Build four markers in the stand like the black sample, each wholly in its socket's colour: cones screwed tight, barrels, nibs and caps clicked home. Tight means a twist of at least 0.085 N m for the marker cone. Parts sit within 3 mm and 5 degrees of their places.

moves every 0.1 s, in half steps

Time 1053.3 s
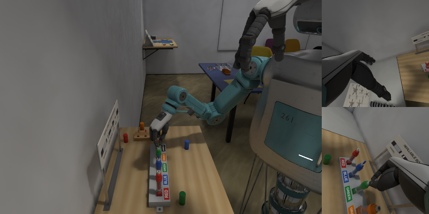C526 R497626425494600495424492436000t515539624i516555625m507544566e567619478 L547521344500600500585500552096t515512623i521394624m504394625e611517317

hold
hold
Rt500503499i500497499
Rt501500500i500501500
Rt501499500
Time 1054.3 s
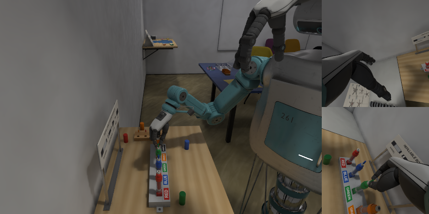C526 R497626425494600495424492436001t515535625i516558625m507544566e567619478 L547522344500600500585500552096t515512623i521394624m504394625e611517317

Rm500498504
Rm500499504
hold
Rm500500502
Rm500500502
Rm500501502
hold
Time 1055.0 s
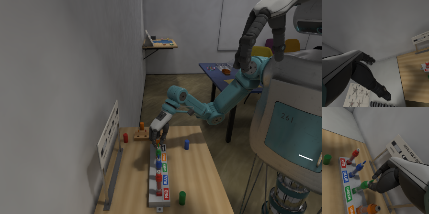C526 R497626425494600495424492436006t515532625i515562625m507542573e567619478 L547521344500600500585500552096t515512623i521394624m504394625e611517317

R499496497503500497500
R497486497507500490500m499501501
R495480496508500488500
R495482496
R492488493
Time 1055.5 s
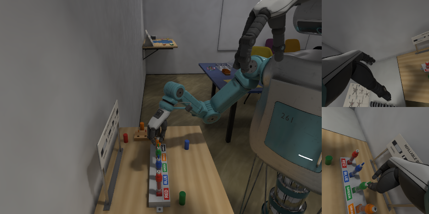C526 R496623424500600500424500435006t515532625i515562625m506544574e561616476 L547522344500600500585500552096t515512623i521394624m504394625e611517317

R486494485
R484500485
R490504491
R496508499
R501512503
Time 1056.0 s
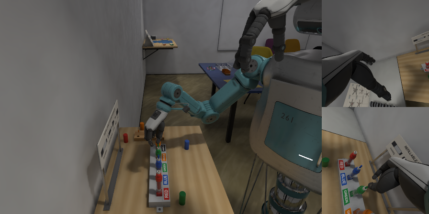C526 R494623422500600499424499435006t515532624i515562625m506544574e559615474 L548521344500600500585500552096t515512623i521394624m504394625e611517317

R503518503
R502524501t500499500
R502524501t500498500
R501524503t499496501
R499520502t499494502
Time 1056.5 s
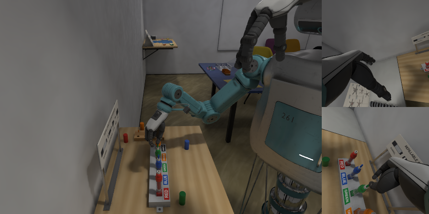C526 R494624422499600499424499435002t516536623i515562625m506544574e559615474 L548521344500600500585500552096t515512623i521394624m504394625e611517317

R498512499t499493502
R499504497t499492502
R500496500t499492502
R506494506
R517494514t500499501
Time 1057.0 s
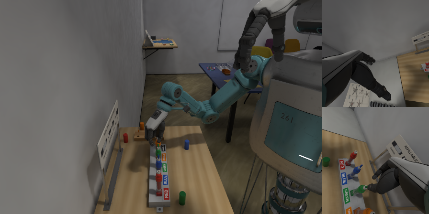C526 R495623423500600500424500435011t514527625i515562625m506544574e559615474 L547522344500600500585500552096t515512623i521394624m504394625e611517317

R518498516t501503500
R510498509t501504499
hold
hold
R500500500
R499492502
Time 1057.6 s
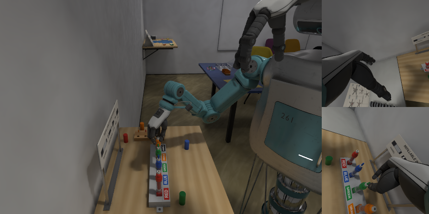C526 R497623424500600500424500435007t515531624i515562625m506544574e561616476 L547521344500600500585500552096t515512623i521394624m504394625e611517317

R498478508e489494495
R491472522500502500500
R481480547500504500500
R473494573500504500500
R466508590500506500500
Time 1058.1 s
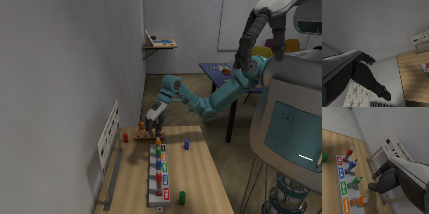C526 R493618434500600499422499437007t515531624i515562625m506544574e559613480 L547521344500600500585500552096t515512623i521394624m504394625e611517317

R463516598500506500500
R463520599502506501500
R463524599502506501500
R463530598500506500500e507490525
R463534598500506500500e504490520
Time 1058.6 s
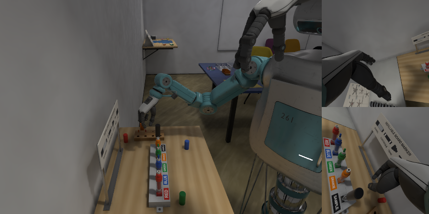C526 R483624460500600499419500441007t515531624i515562625m506544574e562610490 L547521344500600500585500552096t515512623i521394624m504394625e611517317

R462534595502506501500
R462538595502506501500
R465542594502506501500
R465546592502506501500
R466548588502506501500
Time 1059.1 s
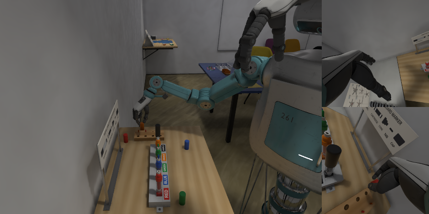C526 R473634485500600500416500445007t515531624i515562625m506544574e560605495 L547521344500600500585500552096t515512623i521394624m504394625e611517317

R468556582500506500500
R470562575500506500500
R478562556502506501500
R487552534
R493536515
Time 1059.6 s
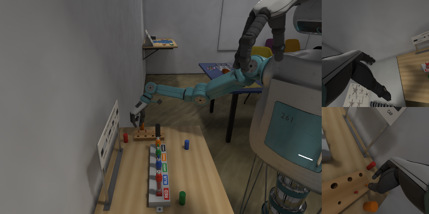C526 R467649502501600499414500449007t515531624i515562625m506544574e554599495 L547522344500600500585500552096t515512623i521394624m504394625e611517317

R497516503502502501500
R500504500
hold
hold
hold
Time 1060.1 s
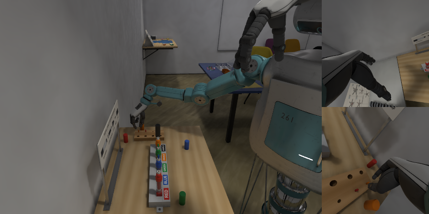C526 R467651502500600500413500450007t515531624i515562625m506544574e553599495 L547521344500600500585500552096t515512623i521394624m504394625e611517317

R499516497
R499528497
R499530497
R500524500
R500514500
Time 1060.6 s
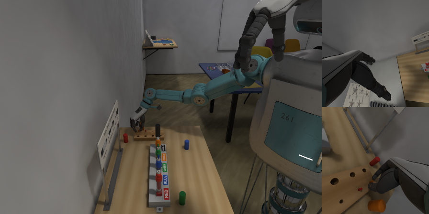C526 R467657502500600500413500450007t515531624i515562625m506544574e552599493 L547522344500600500585500552096t515512623i521394624m504394625e611517317

hold
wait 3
Rt500504500i500495500
hold
Rt500504500i501495500
Rt500504500i501494500
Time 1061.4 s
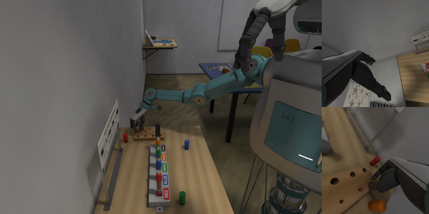C526 R467658502500600500413500450001t515535624i516558626m506544574e552599493 L547522344500600500585500552096t515512623i521394624m504394625e611517317

Rt500504500i501495500
Rt500504500i501494500
Rt500501499i500497499
Rt501505498i501494497m500500498
Rt501506498i501494497m501500497
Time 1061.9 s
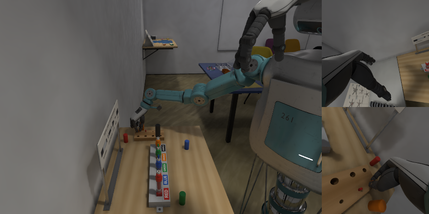C526 R467658502500600500413500450000t515536624i516554626m506544574e552599493 L547522344500600500585500552096t515512623i521394624m504394625e611517317

Rt501508498i501494498
Rm500500497
Rt500506498m500500497
Ri501493498m500500497
hold
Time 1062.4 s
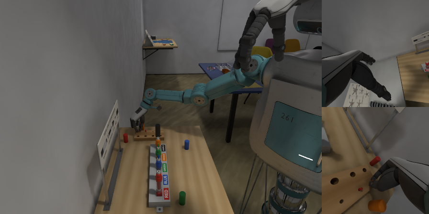C526 R467658502500600500413500450000t515537624i516554626m506544569e552599493 L547521344500600500585500552096t515512623i521394624m504394625e611517317

Rm500500497
R500498500
R500490500
R500480500
R500468500
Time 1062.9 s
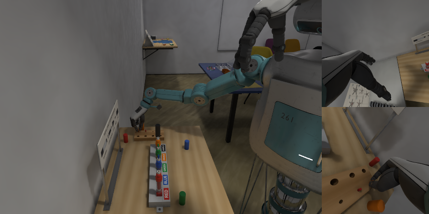C526 R467656502500600500413500450000t515537624i517554626m506544566e552599493 L547522344500600500585500552096t515512623i521394624m504394625e611517317

R504450493
R510428480
R520418462
R528418444
R535428429e526526498
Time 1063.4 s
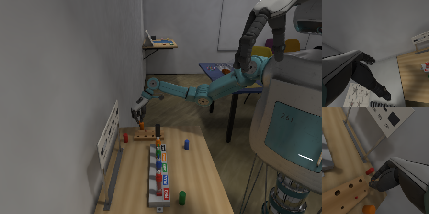C526 R471638495500600501413500450000t515537624i517554626m506544566e559602497 L547521344500600500585500552096t515512623i521394624m504394625e611517317

R538436420e520528489
R541444414e517526486
R543452409
R544460405
R546466405
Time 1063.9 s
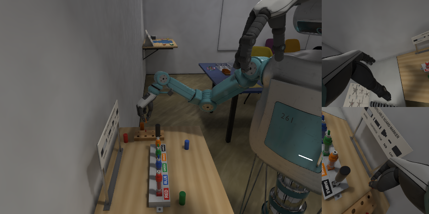C526 R482623472500600501413500450000t515537624i517554626m506544566e563609494 L547521344500600500585500552096t515512623i521394624m504394625e611517317

R547472404498498499500
R547478402
R544490405
R539504414
R530516438
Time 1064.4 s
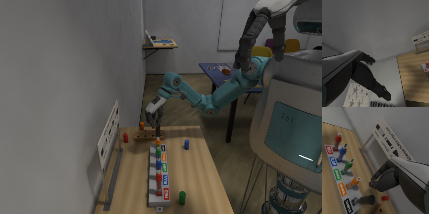C526 R494619447500600501414500450000t515537624i517554626m506544566e564614487 L547521344500600500585500552096t515512623i521394624m504394625e611517317

R517524466
R507522485
R501512496
Rt502506499m500501499
hold
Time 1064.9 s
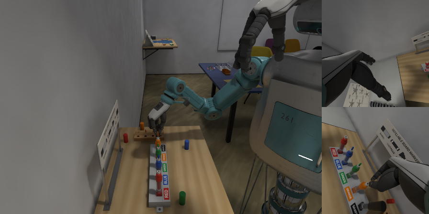C526 R496623442500600500414500450000t515537624i517554626m506544566e566616485 L547521344500600500585500552096t515512623i521394624m504394625e611517317

hold
hold
R501504503494500505500e516510495
R503506503491500508500
R503508503
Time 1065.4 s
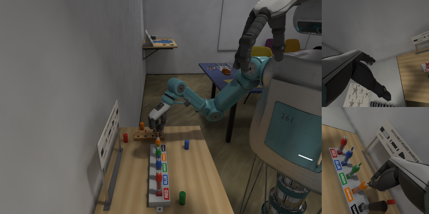C526 R496624443497600497414496450000t516537625i517554626m506545565e569618484 L547521344500600500585500552096t515512623i521394624m504394625e611517317

R502510501499500504500
R500512500
R500512500
hold
hold
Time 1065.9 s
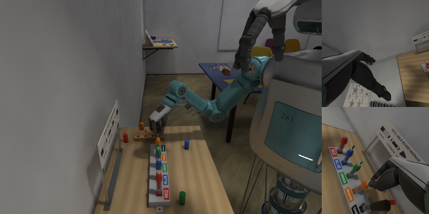C526 R496626443496600496414495450000t516537625i517554626m506545565e572619485 L547522344500600500585500552096t515512623i521394624m504394625e611517317

hold
hold
hold
R500494500
R500488500
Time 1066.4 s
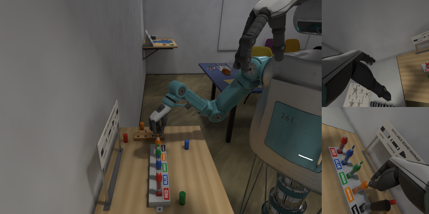C526 R496626443496600496414495450000t516537625i517554626m506545565e572619485 L547521344500600500585500552096t515512623i521394624m504394625e611517317

R500486500
R500488500
R498492499
hold
R500500500t500506498
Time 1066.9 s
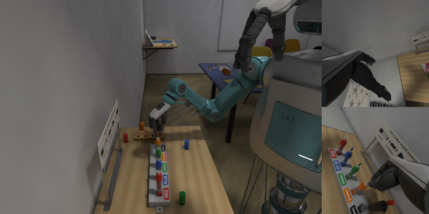C526 R496623443496600496414494450000t516537625i517554626m506545565e570618485 L547521344500600500585500552096t515512623i521394624m504394625e611517317

hold
hold
R500502500501500498500
R501506498501500496500
R500508500
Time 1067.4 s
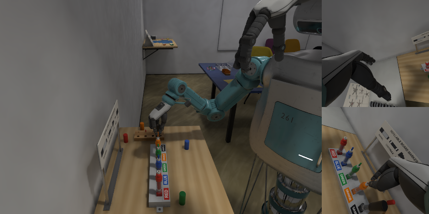C526 R496624443497600497414496450000t515537624i517554626m506545565e570618485 L547521344500600500585500552096t515512623i521394624m504394625e611517317

R500510500
R500510500
R500510500
R500508500
hold
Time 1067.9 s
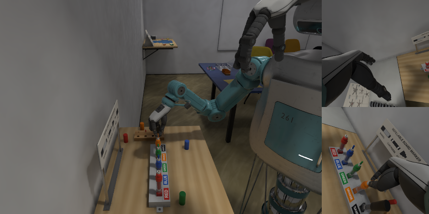C526 R496626443498600497414496450000t515537624i517554626m506545565e571618485 L547522344500600500585500552096t515512623i521394624m504394625e611517317

hold
hold
hold
Rt500503499i500497499
Rt501500500i500499500
Rt500499500i500501500
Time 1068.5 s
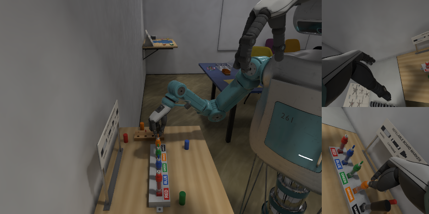C526 R496627443497600497414496450000t516536625i516555626m506545565e571618485 L547521344500600500585500552096t515512623i521394624m504394625e611517317

Rt500498500i500502500
Rt500498500i500502500
Rt500497500i500503500
Rt500495500i499507500m500499503
Rt500497500m500498504
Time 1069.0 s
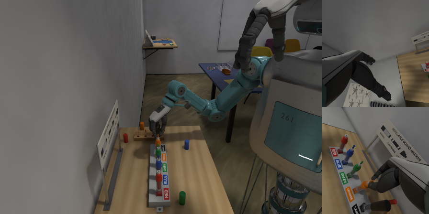C526 R496627443497600497414496450005t515532625i516559626m506544567e571618485 L547521344500600500585500552096t515512623i521394624m504394625e611517317

Rm500500503
Rm500500502
Rm500500502
Rm500500502
Rm500500502
Rm500500502
Rm500500502
Rm500500502
Rm500500502
R500494500503500499500
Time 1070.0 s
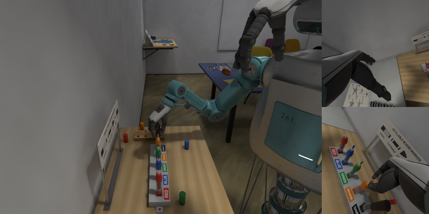C526 R496627443497600497414496450007t515531625i515563626m507544573e571618485 L547522344500600500585500552096t515512623i521394624m504394625e611517317

R499484497506500495500
R497480497506500495500
R497482497
R491488495
R483494488
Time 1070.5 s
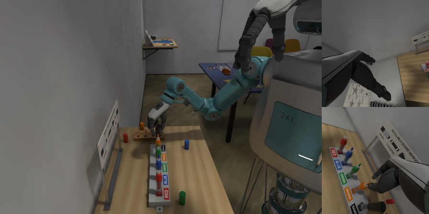C526 R495622442500600500414500450007t515531625i515563626m507543574e566616484 L547521344500600500585500552096t515512623i521394624m504394625e611517317

R481502488
R489504495
R498508499
R502512501
R502516501
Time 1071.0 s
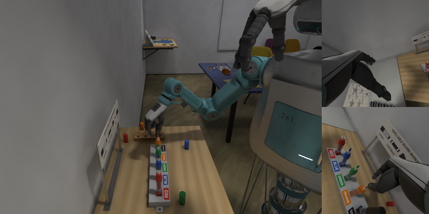C526 R493623440500600500414500450007t515531624i515563626m507544574e564616483 L548521344500600500585500552096t515512623i521394624m504394625e611517317

R502522501
R501522503
hold
R500518500t501497501
R498510499t501496501
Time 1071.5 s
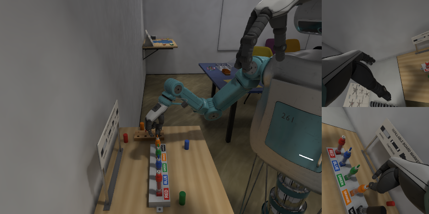C526 R493624441499600500414499450004t514534624i515563626m507543574e565616483 L548521344500600500585500552096t515512623i521394624m504394625e611517317

R498502499t501495501
R499494497
R508492502t501496501
R520492510t500499501
R521496513t500501500
